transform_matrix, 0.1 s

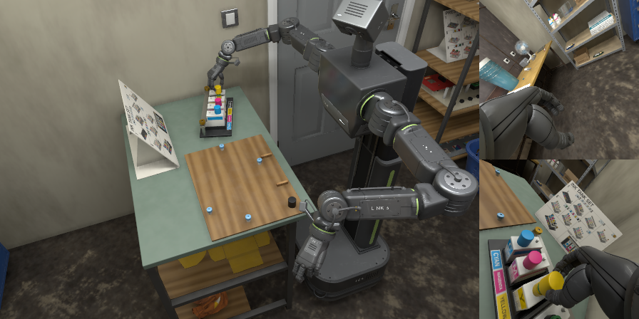R 426 -587 162, 0 0 -100, 97 26 0, 24, tips 13 18 104, 20 55 106, 5 53 105, -9 36 47, -18 35 42. L 471 487 231, 0 0 -100, -82 -57 0, 39, tips 13 -13 105, 20 -65 106, 6 -65 105, -9 -34 56, -18 -33 50. Base. Camera 733 930 1127, -18 -70 -69, -95 31 -7
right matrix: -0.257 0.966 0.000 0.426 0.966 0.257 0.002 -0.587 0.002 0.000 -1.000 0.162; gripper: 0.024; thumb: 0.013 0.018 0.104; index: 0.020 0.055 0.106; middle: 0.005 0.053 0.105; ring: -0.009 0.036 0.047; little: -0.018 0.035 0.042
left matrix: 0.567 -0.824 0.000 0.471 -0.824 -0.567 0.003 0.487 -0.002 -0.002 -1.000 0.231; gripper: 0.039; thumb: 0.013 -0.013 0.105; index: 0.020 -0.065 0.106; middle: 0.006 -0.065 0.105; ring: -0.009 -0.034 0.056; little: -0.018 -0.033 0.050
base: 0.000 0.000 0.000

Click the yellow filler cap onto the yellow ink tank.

right matrix: -0.258 0.966 0.000 0.426 0.966 0.258 0.002 -0.586 0.002 0.000 -1.000 0.160; gripper: 0.009; thumb: 0.015 0.040 0.099; index: 0.018 0.043 0.102; middle: 0.004 0.043 0.100
left matrix: 0.567 -0.824 0.000 0.471 -0.824 -0.567 0.002 0.487 -0.002 -0.002 -1.000 0.231; middle: 0.006 -0.066 0.105; ring: -0.009 -0.033 0.056; little: -0.018 -0.033 0.049
